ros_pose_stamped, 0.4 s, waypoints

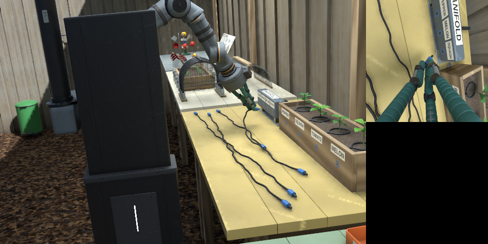R 402 -483 91, 28 -49 -83, 51 -65 56, 10. Base. Camera -1218 -93 526, 96 -6 -28, -9 -99 -9
pose: {position: {x: 0.4018, y: -0.4828, z: 0.0908}, orientation: {x: 0.907, y: 0.301, z: 0.056, w: 0.289}}
gripper: {position: 0.0103}
base: {forward: 0.0000, left: 0.0000, turn_left: 0.000}

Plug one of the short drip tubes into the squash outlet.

pose: {position: {x: 0.4226, y: -0.4884, z: 0.0790}, orientation: {x: 0.929, y: 0.098, z: 0.009, w: 0.357}}
gripper: {position: 0.0000}
base: {forward: -0.0002, left: -0.0001, turn_left: 0.000}
